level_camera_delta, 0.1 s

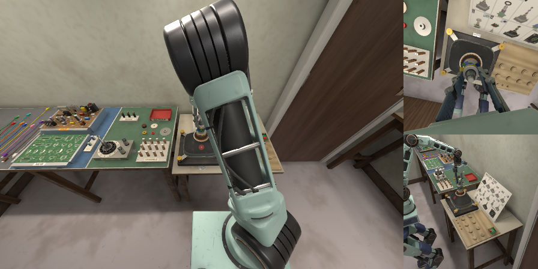R -3 495 523, 0 100 0, 86 0 51, 41. Base. Camera 752, 0 75 66, 100 0 0

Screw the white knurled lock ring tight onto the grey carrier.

R500500500500500500510 B500500500
